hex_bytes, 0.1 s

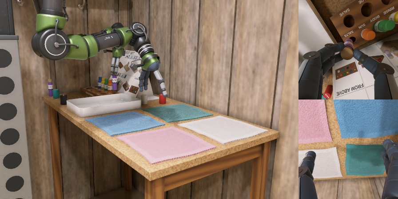R 19 219 1120, 14 98 10, -58 0 82, 126, tips 0 -75 146, 12 74 147, -12 74 147. L -194 210 1589, -16 99 -5, 2 5 100, 14, tips 0 16 145, 12 -15 147, -12 -15 147. Base. Camera 1167, 0 22 97, 100 -1 0

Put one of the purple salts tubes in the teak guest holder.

80080080080080080000080080080080080080080080080080B82282B800800800FFB800800800800800800800800800800800800
